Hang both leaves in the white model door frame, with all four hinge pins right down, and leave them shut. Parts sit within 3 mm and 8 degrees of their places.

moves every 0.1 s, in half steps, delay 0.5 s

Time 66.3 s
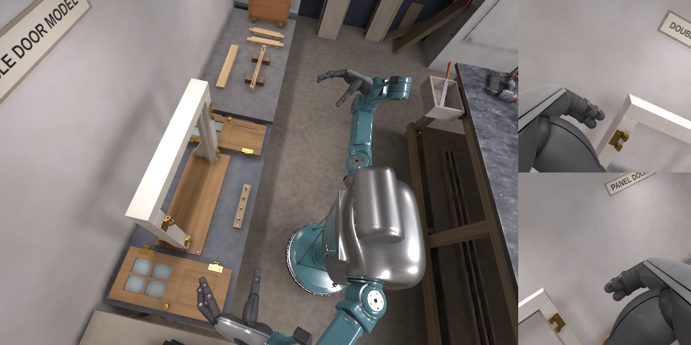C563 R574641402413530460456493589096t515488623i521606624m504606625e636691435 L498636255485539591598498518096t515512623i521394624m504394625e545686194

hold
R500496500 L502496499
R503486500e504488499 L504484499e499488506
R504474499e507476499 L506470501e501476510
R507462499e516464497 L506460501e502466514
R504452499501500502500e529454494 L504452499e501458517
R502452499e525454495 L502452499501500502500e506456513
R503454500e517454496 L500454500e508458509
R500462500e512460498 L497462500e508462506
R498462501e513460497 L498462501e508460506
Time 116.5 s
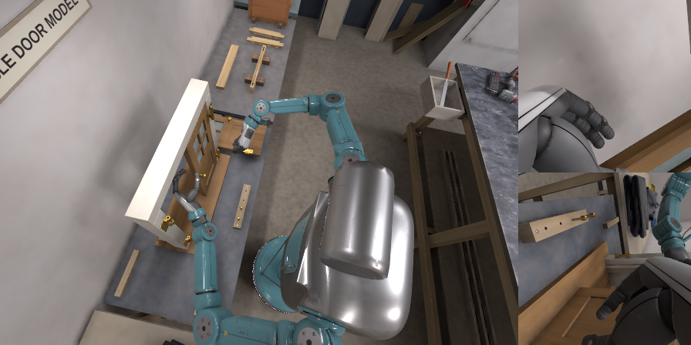C563 R493725394441581506490500400011t515528624i515565625m507543574e589669410 L455693340519473594598499480036t515478624i521428625m504428625e485701221

L523500494
hold
L500500500
hold
hold
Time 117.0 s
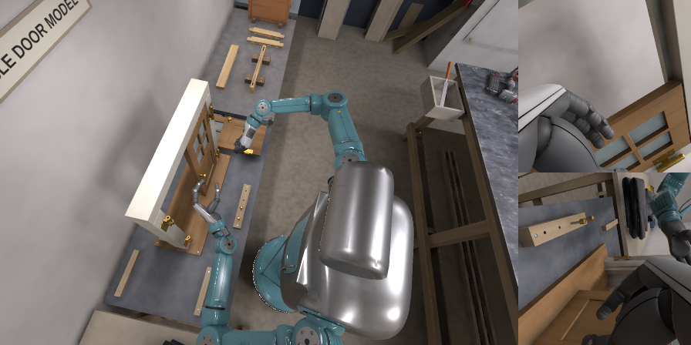C563 R493725394441581505490500400011t515528624i515565625m507543574e589669410 L475693333519473594598499480036t515478624i521428625m504428625e488705213

hold
hold
L498502501
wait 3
Lt500501501i500498501m500501500
Lt500508502i499490502m500508496
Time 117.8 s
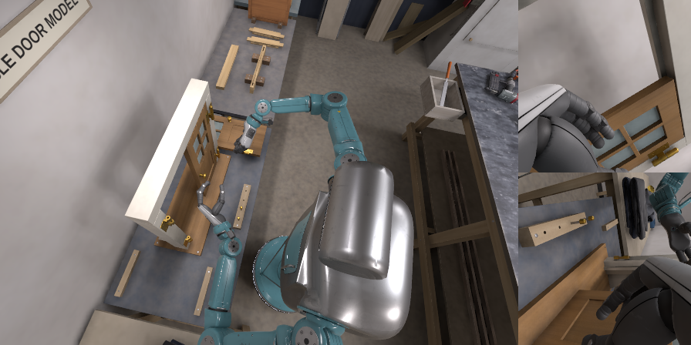C563 R493725394441581505490500400011t515528624i515565625m507543574e589669410 L477694332519473594598500480036t515478624i521428625m504428625e489705213

Lt500520501i497479501m501522479
Lt500528499i495473498m502527459
Lt500525497i495478496m502518460
hold
Lm500500489
Li500499500m500500495
hold
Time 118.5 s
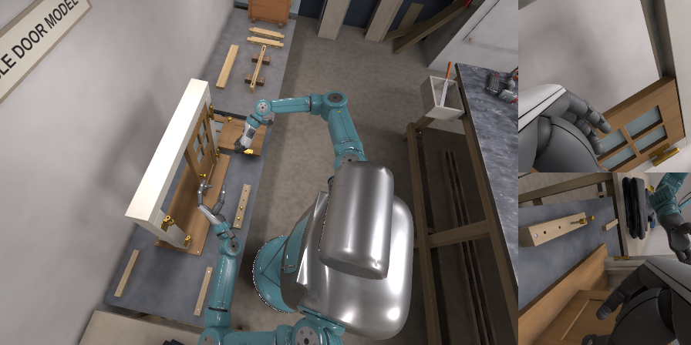C563 R493725394441581505490500400011t515528624i515565625m507543574e589669410 L477694333519472594598500480054t515497626i518406627m505451602e489705213

hold
Rt500499501i500502501
Rt500492501i500511502m499501506
Rt500478502i500524502m498510530
Rt500467499i503532499m497538547
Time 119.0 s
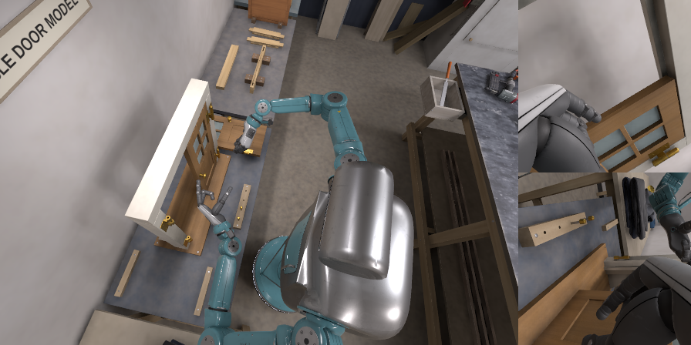C563 R493725394441581505490500400011t515528624i515565625m507543574e589669410 L477694333520472594598500480072t515512623i515394624m506457575e489705213

Rt500469497i505527497m498553541
Ri505516497m500549519
Rm501527502
Rm500513499
hold
Rm500503500
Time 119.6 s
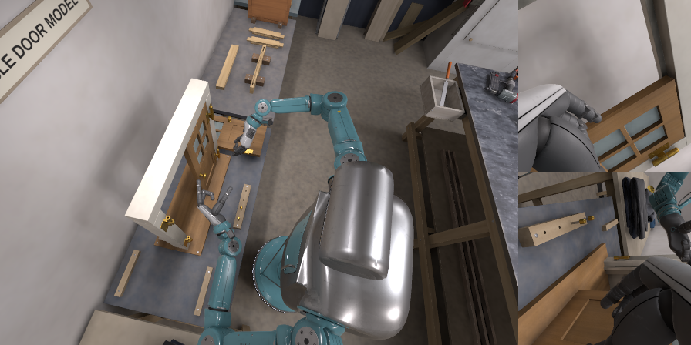C563 R493725394441581505490500400063t515502626i517595627m504565616e589669410 L477694333520472594598500480072t515512623i515394624m506457575e489705213

R503498500499502496500t500508501i500496501m500495500 L503500500500502503500t501497501i500503501
R507494499493510488500t500514501i500491501m500489500 L508504504498504510500t501491502i500509502
R513490500486522480500t500515501i500487501m500488500 L512508508496506517500t500489501i500511501
R520484499480534470500t500513500i501489500m500488500 L516510510494508521500t500488500i500512500
R524482501474540462500t500513500i501490500m500488500 L519512510492510525500t500490500i500511500
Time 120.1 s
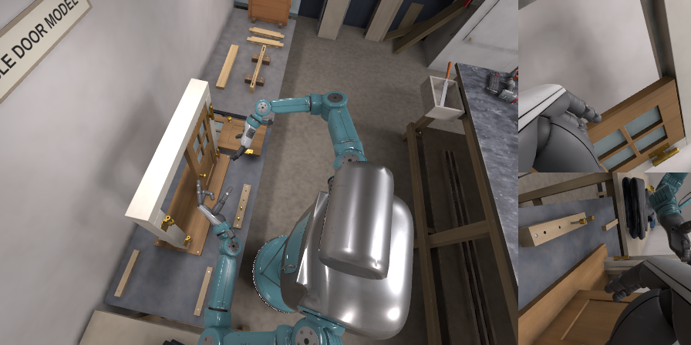C563 R493725394441581505490500400096t515489623i521605624m504606625e589669410 L477694332520472594598500480072t515512623i515394624m506457575e489705213

R526482499471544459500t500507500i500489500m500488500 L523512512490512529500t500489500i500512500
R524482501472546461500t500506500i500489500m500489500 L526514515490514532500t500487500i500513500
R523482502472548461500t500504500i500496500m500495500 L528516515490516535500t500489500i500512500e485480510
R521482503472548461500i500496500m500496500 L528516515488514536500t500490500i500507500e482476513
R518484503475550461500t500504500i500496500 L527514517488514536500t500492500i500505500
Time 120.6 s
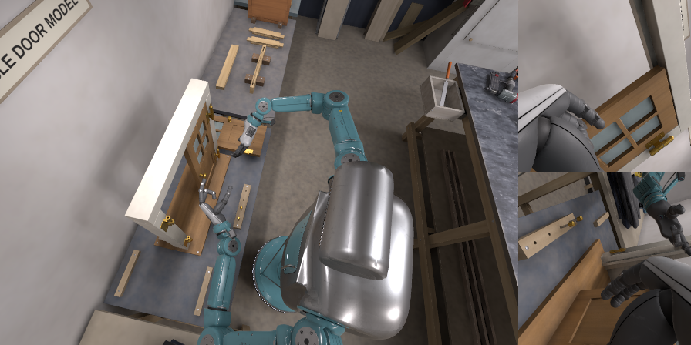C563 R497723394458591505471492405069t515507624i521590626m504591625e590667410 L480696334527479594596511474051t515499625i515409625m506457575e488704213

R515486503476550462500t500499500i500499500m500499500 L527516517488514533500t500498499i500506499m500500499
R514486504476552465500t500501500i500500499 L528514515488514533500t500502500i500501500
R512488505476552465500 L530514514488516536500t500498500i500501500
R511490507476554465500t500501500i500499500 L530514517488516536500t501486498i501512498m500500499
R506492508477554467500e506488501 L530516517490514535500t500499500i499500500
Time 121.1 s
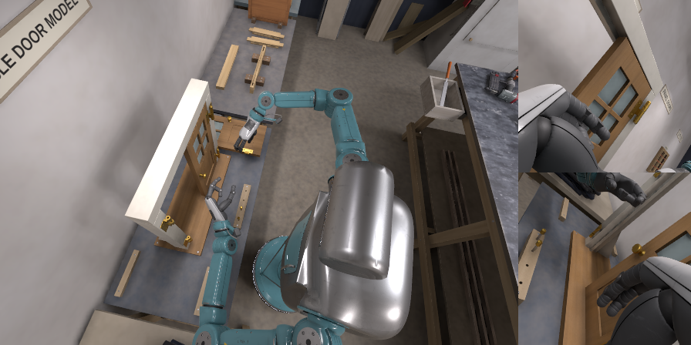C563 R504718394493599491430489429048t515515624i521579626m504578625e592664410 L488700338543499590584536461026t515482625i515426625m506457575e484700216

R505492509479554468500 L530516517490514535500t499501500m500500501
R501492510478556471500 L530514517490514535500t499504501i499494501
R499496511478558471500 L530514517488514536500
R498498510478558471500 L533514517487514534500
R496498511480558473500 L533514517487516534500
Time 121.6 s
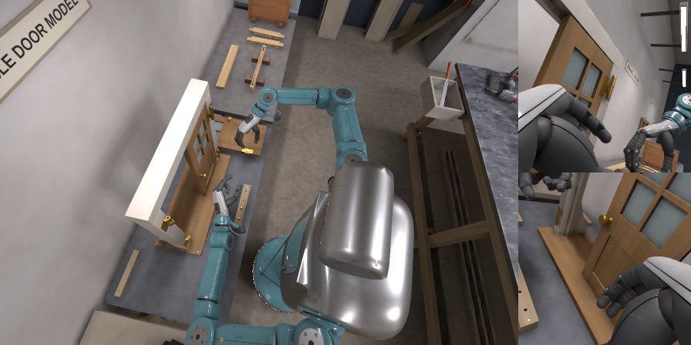C563 R509715395516593468405506471046t515516624i521577625m504578625e594662410 L496705342551524583563555445013t516474624i516435624m506457573e480694221

R493500514481558474500 L533514517490516535500
R490500513481560477500 L533514517490514535500
R487502513481560477500 L533516517490514535500
R486504514481560477500 L531514516488514536500
R484504516481562480500 L533516517488514536500
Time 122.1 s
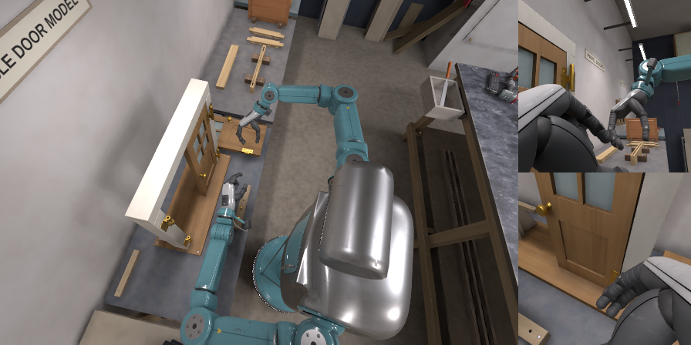C563 R509713396516580442407532518046t515516624i521577625m504578625e595661410 L504711346549549572536564432020t515478625i515429625m506457574e478688228

R484506516482562481500 L533516517488514533500
R484506516483562483500 L533516517490514535500
R482506515483564483500 L534516516490516535500
R480506517482564484500 L534516516488514533500
R480508517483564486500 L533516517488514533500
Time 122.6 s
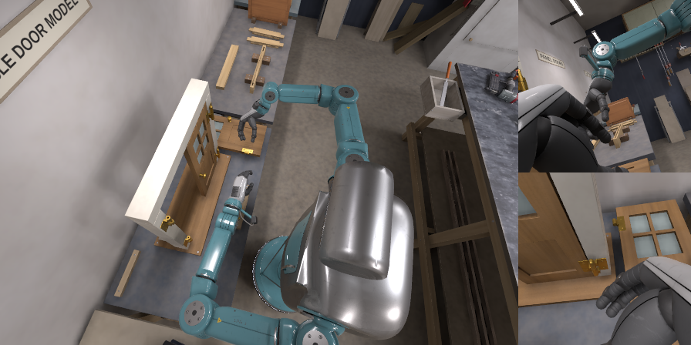C563 R505713400495566425437556554046t515516624i521577625m504578625e595661410 L512715351539570560504563423020t515478625i515429625m506457574e478685236

R480508517484564487500e488492502 L531514516490512532500
R479508515484562490500e490496501 L527512514492510528500
R480506514485558492500e490500501 L522510510492510522500
R485508510489546493500e490500501 L518510509494508518500
R489504509493532495500 L514508507496506514500
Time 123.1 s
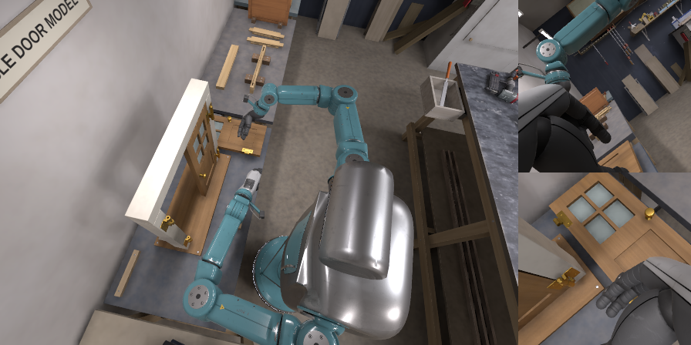C563 R499714404461557428484573567046t515516624i521577625m504578625e594662411 L520721355521585548475552418020t515478625i515429625m506457574e480681247

R494502505496516498500 L508504504498504510500
hold
L500500500500500500500
L500500500
hold
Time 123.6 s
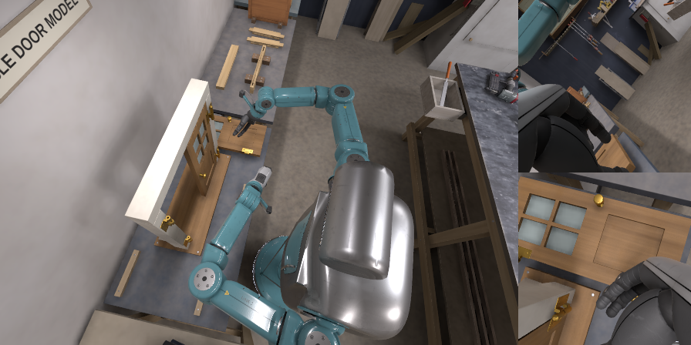C563 R493716408434554448521580556046t515516624i521577625m504578625e591661411 L526724358506591540458539418020t515478625i515429625m506457574e482677255

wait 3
B500499501
B500493503
R500502500 B500484507
B500473511
B500464515
B501456519
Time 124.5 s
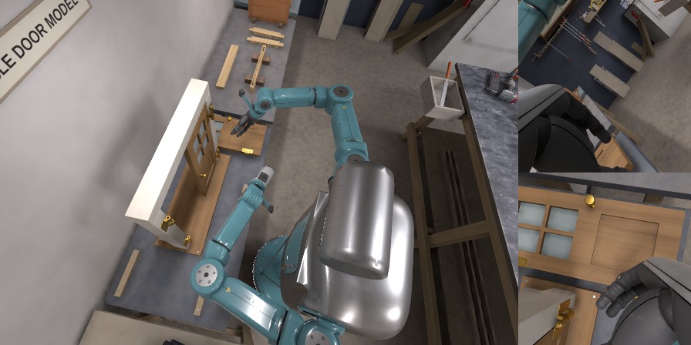C563 R492716409432554450524581554046t515516624i521577625m504578625e591661411 L526724358504592539456537418020t515478625i515429625m506457574e482677256

B501449522
B501442524
B502438526
R501500502 B502435527
B502434528
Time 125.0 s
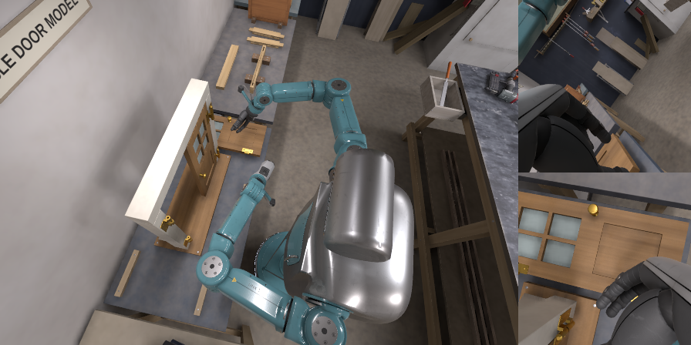C563 R491717418434554447522581555046t515516624i521577625m504578625e589661426 L527724368502592540459537417020t515478625i515429625m506457574e488677266

B502435528
B502437528
B501440526
B501444524
B501450521
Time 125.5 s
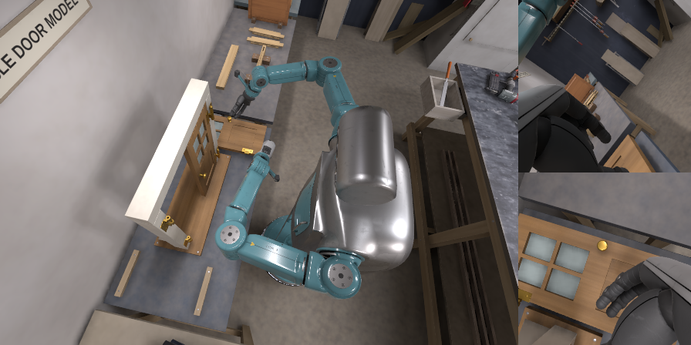C563 R487717440440554441517581557046t515516624i521577625m504578625e584661460 L528724395498592540468537413020t515478625i515429625m506457574e500677290

B501458518
B501466514
B500475511
B500485507
hold
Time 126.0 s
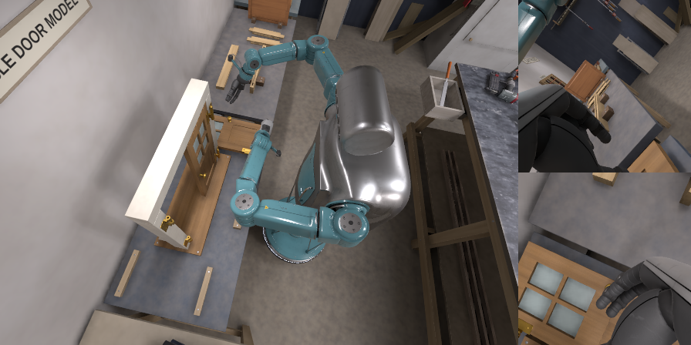C563 R481717462446554435511581558046t515516624i521577625m504578625e575661490 L526724421494592539477537410020t515478625i515429625m506457574e508677313

hold
hold
hold
hold
hold
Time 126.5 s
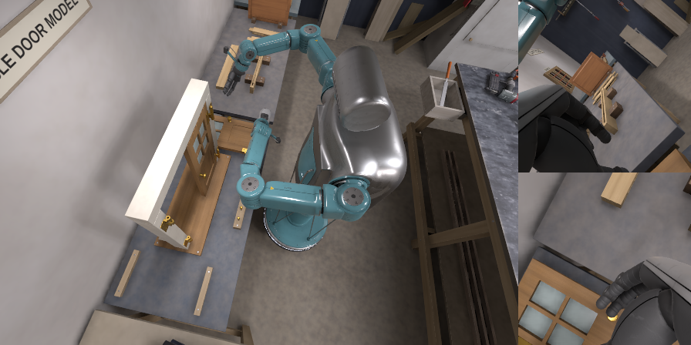C563 R477717472449554433508581558046t515516624i521577625m504578625e571661501 L524724433493592539481537409020t515478625i515429625m506457574e511677322

hold
R491516502 L500518500e507522499
R482534507 L501538502e514546498
R472554507 L500554500e522564498
R466564510 L500562500e526570497
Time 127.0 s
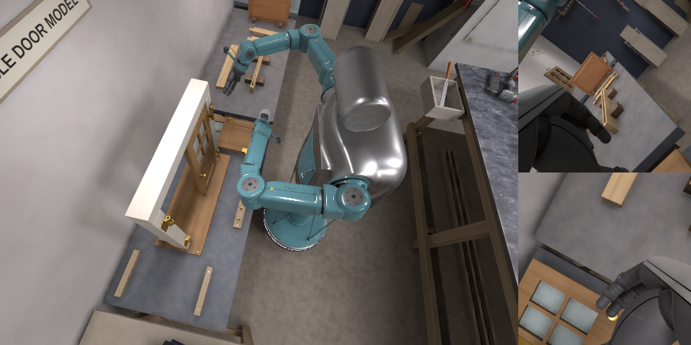C563 R477717471449554433508581558046t515516624i521577625m504578625e571661501 L524724432493592539481537409020t515478625i515429625m506457574e510677321

R465568511 L501564502e531568497
R465566511 L501560502e534562500
R472552507 L501552502e531552500
R481538505502502499500 L500540500e526540499
R490520503 L500522500e516522500
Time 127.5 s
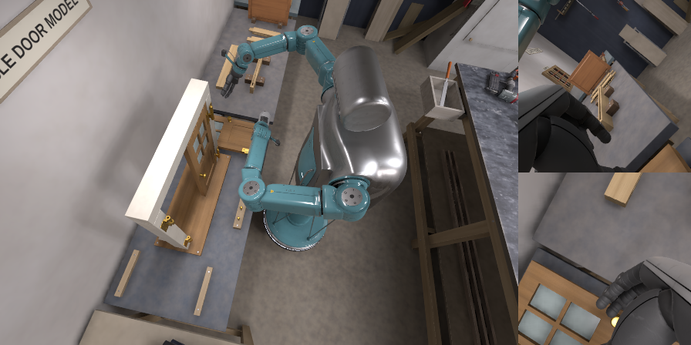C563 R473725472449554433508581558046t515516624i521577625m504578625e565664499 L524733432493592539481537409020t515478625i515429625m506457574e515689321

Le506508501
hold
hold
hold
hold
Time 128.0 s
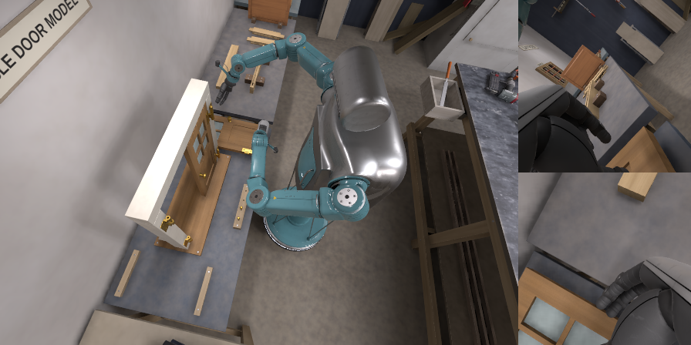C563 R466739474449554433509581558046t515516624i521577625m504578625e557669495 L524746432493592539481537409020t515478625i515429625m506457574e522701321

hold
R500498500
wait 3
R499508498 L501520502e511514501
R499514496498500501500 L501538502e521526503
R499518496 L501544502e519524505
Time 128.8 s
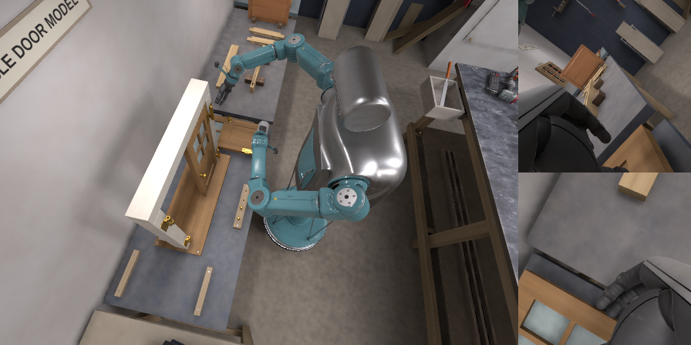C563 R465739474449554433509581559046t515516624i521577625m504578625e557669495 L524747432493592539481537409020t515478625i515429625m506457574e522701321

R500518497498500501500 L500542500e515516506
R500522497 L502538499e514514504
R499526496498500501500 L503530500e514514504
R499528496 L503524500e514516504
R499526496498498501500 L502530499e515516503
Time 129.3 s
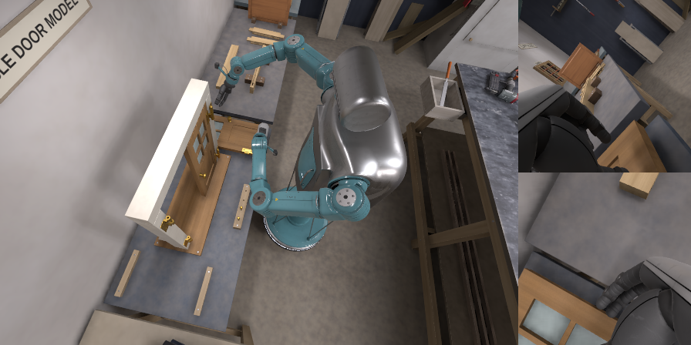C563 R465741474449553433509581558046t515516624i521577625m504578625e557670494 L525753433493592539481537409020t515478625i515429625m506457574e525705322

R499522498 L502536499t502505501e514514504
R499518498498500501500 L504538499t503509502
R499516498 L504538499t503512503
R499514498 L502536499t503514503
R497508500 Lt503515503
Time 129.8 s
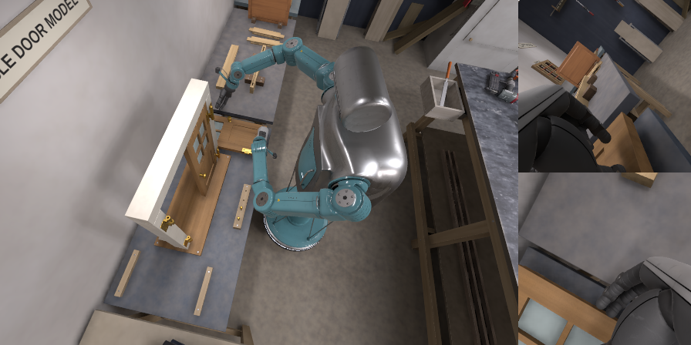C563 R465747472449552432507582557046t515516624i521577625m504578625e555673493 L525758433492592539480537409013t513471623i515429625m506457574e528708323

Lt502516502
Lt502518503
Lt502519503
L501520494t502520503
Lt502521502
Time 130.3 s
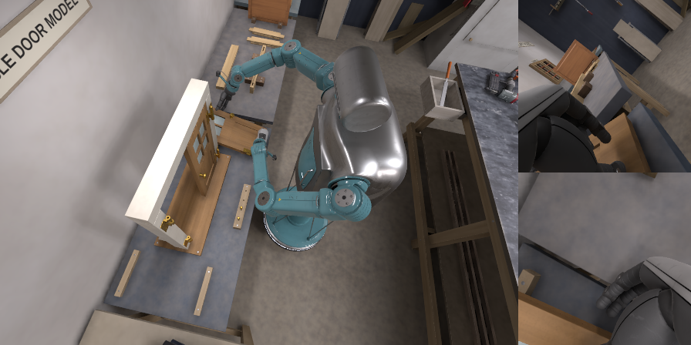C563 R465751472448551431507582556046t515516624i521577625m504578625e555675492 L525762433492592540481538409013t515470623i515429625m506457574e529709324

R498502501 Lt502522502
Lt502523502
R498502501 Lt502523502
Lt502524502
Lt503525501
Lt503526501
R498500491498500501500 Lt503526501
R495498475497498503500 Lt503527501
R492496465492498506500 Lt503527501
R491498464486496509500 Lt503528501
R493502470479494512500 Lt503528501
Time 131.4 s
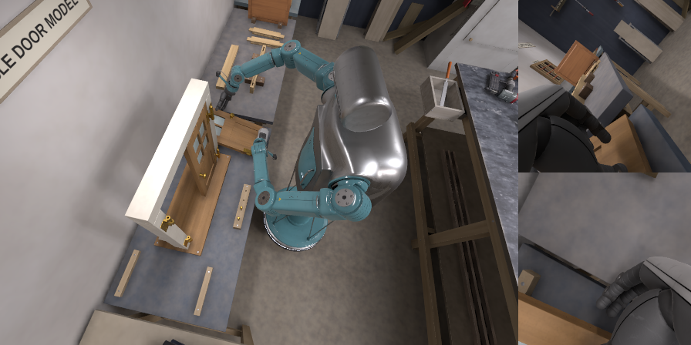C563 R465751472448551431507582556046t515516624i521577625m504578625e554675492 L526762434493591540480538410016t515474624i515429625m506457574e529709324

R494504474475492513500 Lt503529500
R494506477473492515500
R493506480473492515500 Lt502529500
R495506481475492513500
R493506482477494514500
